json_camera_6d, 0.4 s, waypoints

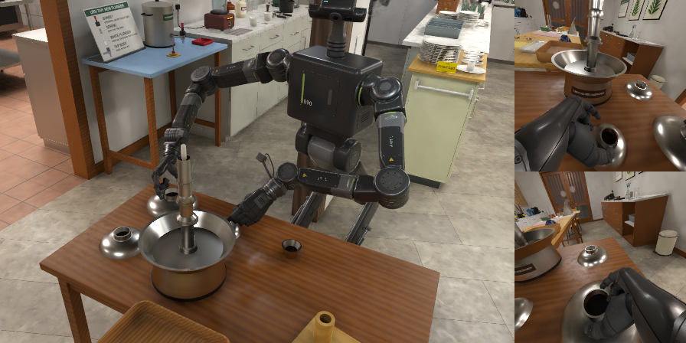R -299 73 1459, 39 91 -12, -80 27 -54, 45, tips 15 6 125, 15 87 125, 7 44 74, -10 40 66, -21 39 59. L -82 138 1320, -68 45 58, 38 -45 81, 38, tips 15 -11 124, 15 -83 126, 6 -44 74, -10 -40 66, -21 -39 59. Base. Camera 856, 5 -86 -50
{"right": {"position": [-0.299, 0.073, 1.459], "rotation": [0.459, -0.310, -0.833, -0.798, 0.268, -0.540], "gripper": 0.045, "thumb": [0.015, 0.006, 0.125], "index": [0.015, 0.087, 0.125], "middle": [0.007, 0.044, 0.074], "ring": [-0.010, 0.040, 0.066], "little": [-0.021, 0.039, 0.059]}, "left": {"position": [-0.082, 0.138, 1.320], "rotation": [-0.623, -0.770, -0.133, 0.384, -0.450, 0.806], "gripper": 0.038, "thumb": [0.015, -0.011, 0.124], "index": [0.015, -0.083, 0.126], "middle": [0.006, -0.044, 0.074], "ring": [-0.010, -0.040, 0.066], "little": [-0.021, -0.039, 0.059]}, "base": [0.000, 0.000, 0.000]}

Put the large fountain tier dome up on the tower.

{"right": {"position": [-0.299, 0.073, 1.459], "rotation": [0.459, -0.310, -0.833, -0.798, 0.268, -0.540], "gripper": 0.034, "thumb": [0.015, 0.013, 0.124], "index": [0.015, 0.076, 0.125], "middle": [0.007, 0.044, 0.073], "ring": [-0.010, 0.040, 0.067], "little": [-0.022, 0.039, 0.059]}, "left": {"position": [-0.082, 0.138, 1.320], "rotation": [-0.623, -0.770, -0.133, 0.384, -0.450, 0.806], "gripper": 0.038, "thumb": [0.015, -0.011, 0.125], "index": [0.014, -0.083, 0.125], "middle": [0.006, -0.044, 0.073], "ring": [-0.010, -0.041, 0.065], "little": [-0.021, -0.039, 0.059]}, "base": [0.000, 0.000, 0.000]}
